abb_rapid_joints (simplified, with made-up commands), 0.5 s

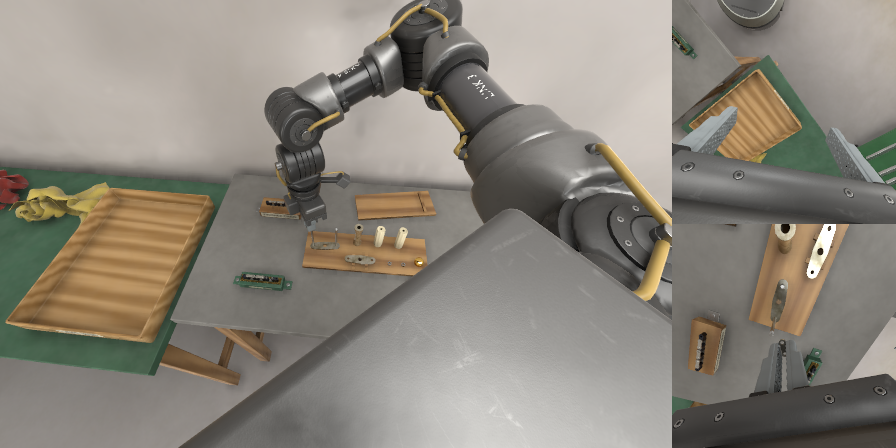R joints 94 30 -111 113 -71 -4 90, 463 -209 151, 0 0 -100, -99 13 0, 8. L joints 143 38 -135 97 -78 37 137, 506 381 443, 0 0 -100, 0 100 0, 110. Torso joints 875. Head -35 55. Camera 110 -41 700, 47 -33 -82, -57 -82 0
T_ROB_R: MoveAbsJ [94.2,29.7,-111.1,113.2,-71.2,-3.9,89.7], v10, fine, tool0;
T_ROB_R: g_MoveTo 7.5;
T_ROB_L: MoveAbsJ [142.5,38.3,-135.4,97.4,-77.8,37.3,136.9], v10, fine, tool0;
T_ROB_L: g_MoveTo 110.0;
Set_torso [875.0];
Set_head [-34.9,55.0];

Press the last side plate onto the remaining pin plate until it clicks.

T_ROB_R: MoveAbsJ [88.3,12.5,-112.0,104.8,-68.5,-7.4,119.8], v300, fine, tool0;
T_ROB_R: g_MoveTo 0.0;
T_ROB_L: MoveAbsJ [142.8,38.0,-135.4,97.1,-78.1,37.7,136.6], v10, fine, tool0;
Set_torso [872.3];
